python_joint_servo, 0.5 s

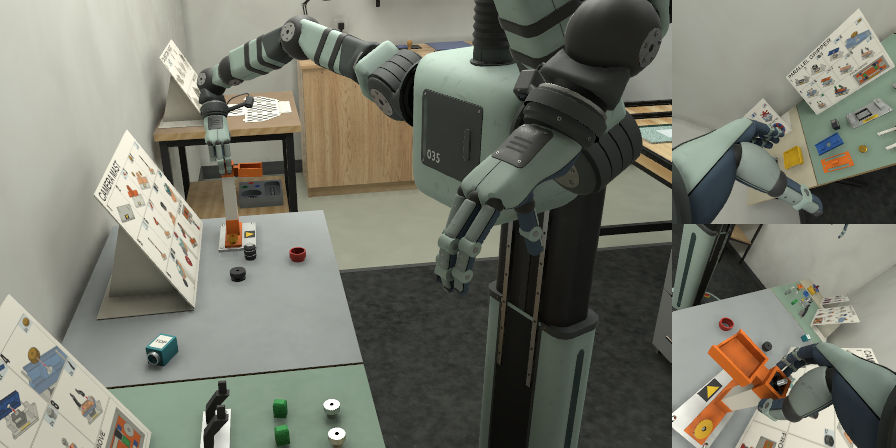R joints 152 72 -36 49 -4 -87 -132, 275 -643 190, -2 1 -100, 37 93 0, 42, tips 13 12 105, 20 67 105, 5 67 106, -8 34 55. L joints 154 -10 -77 113 -73 -22 -13, 397 396 442, 0 0 -100, -100 0 0, 81, tips 13 10 103, 18 -89 104, 3 -89 105, -11 -90 102. Torso joints 820. Base. Camera 750 774 710, -43 -80 -42, -87 49 -3
right.servo_j([2.648, 1.258, -0.629, 0.863, -0.069, -1.517, -2.302])
right.gripper.move(0.042)
right.move_thumb(0.013, 0.012, 0.105)
right.move_index(0.020, 0.067, 0.105)
right.move_middle(0.005, 0.067, 0.106)
right.move_ring(-0.008, 0.034, 0.055)
left.servo_j([2.694, -0.182, -1.352, 1.976, -1.266, -0.381, -0.229])
left.gripper.move(0.081)
left.move_thumb(0.013, 0.010, 0.103)
left.move_index(0.018, -0.089, 0.104)
left.move_middle(0.003, -0.089, 0.105)
left.move_ring(-0.011, -0.090, 0.102)
torso.move(0.820)
base.move(0.000, 0.000, 0.000)

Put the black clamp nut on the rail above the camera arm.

right.servo_j([2.774, 1.205, -0.728, 0.898, -0.048, -1.548, -2.298])
right.move_thumb(0.013, 0.011, 0.105)
right.move_middle(0.005, 0.068, 0.106)
right.move_ring(-0.008, 0.034, 0.056)
left.servo_j([2.694, -0.181, -1.353, 1.975, -1.266, -0.381, -0.230])
